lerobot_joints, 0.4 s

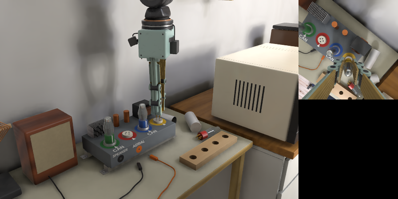R joints -21 54 81 0 46 -9, 886 326 118, -1 0 -100, 49 -87 -1, 25. Torso joints 145. Base. Camera 319 905 469, 67 -64 -38, -69 -72 -1
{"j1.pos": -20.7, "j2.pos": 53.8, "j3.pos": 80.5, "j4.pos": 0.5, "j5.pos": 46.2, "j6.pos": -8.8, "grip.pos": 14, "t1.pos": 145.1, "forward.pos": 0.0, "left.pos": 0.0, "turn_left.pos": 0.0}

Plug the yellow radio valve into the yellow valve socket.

{"j1.pos": -20.8, "j2.pos": 53.9, "j3.pos": 80.7, "j4.pos": 0.1, "j5.pos": 45.5, "j6.pos": -8.5, "grip.pos": 10, "t1.pos": 145.2, "forward.pos": 0.0, "left.pos": 0.2, "turn_left.pos": 0.0}
